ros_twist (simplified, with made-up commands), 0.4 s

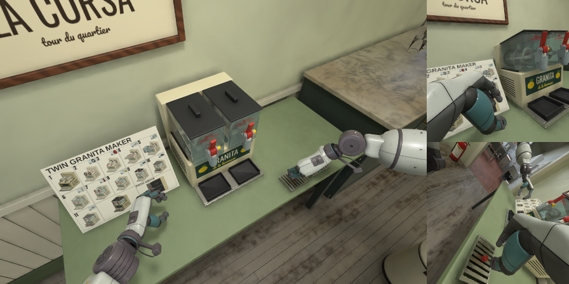R 590 -350 73, 38 0 -92, 9 100 4, 16, tips 22 33 153, 23 84 155, 8 54 92. L 707 209 138, 25 -53 -81, -91 16 -38, 36, tips 22 -29 154, 34 -86 154, 9 -86 155. Base. Camera 323 198 869, 58 -31 -75, -50 -87 -2

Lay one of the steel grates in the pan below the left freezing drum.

right_twist: {linear: {x: -0.004, y: -0.025, z: 0.000}, angular: {x: 0.00, y: 0.01, z: -0.01}}
right_gripper: {position: 0.016}
right_thumb: {thumb_x: -0.002, thumb_y: -0.009, thumb_z: 0.003}
right_index: {index_x: -0.003, index_y: 0.008, index_z: 0.003}
right_middle: {middle_x: 0.000, middle_y: 0.000, middle_z: 0.004}
left_twist: {linear: {x: 0.000, y: 0.000, z: 0.000}, angular: {x: 0.00, y: 0.00, z: 0.00}}
left_gripper: {position: 0.036}
left_thumb: {thumb_x: 0.000, thumb_y: 0.000, thumb_z: 0.000}
left_index: {index_x: 0.000, index_y: 0.000, index_z: 0.000}
left_middle: {middle_x: 0.000, middle_y: 0.000, middle_z: 0.000}
cmd_vel: {linear: {x: 0.000, y: 0.000}, angular: {z: 0.000}}
